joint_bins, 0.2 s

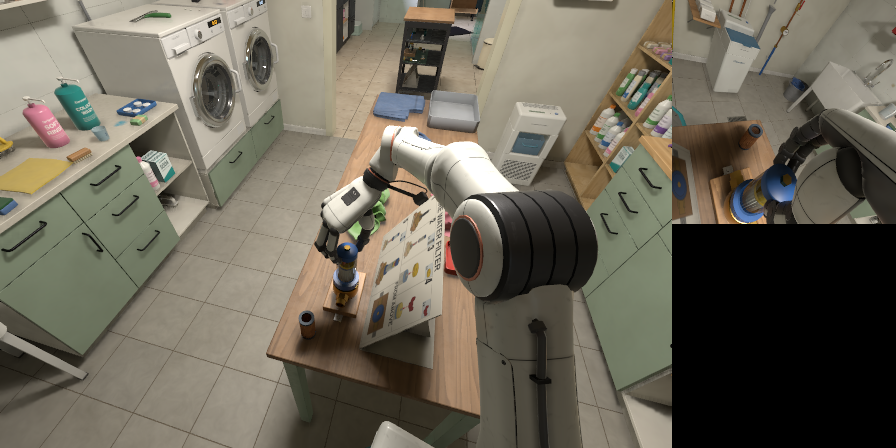R joints -33 37 76 4 99 -150, 474 412 204, 0 -1 -100, -81 59 -1, 46, tips 20 32 176, 34 99 178, 9 99 177, -15 61 79, -31 59 72. Torso joints 568. Camera 13 197 817, 62 33 -71, 47 -88 0

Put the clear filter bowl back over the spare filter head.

133 106 164 168 74 181 58 128 128 128 128 128 128 128 128 128 128 128 128 128 128 128 128
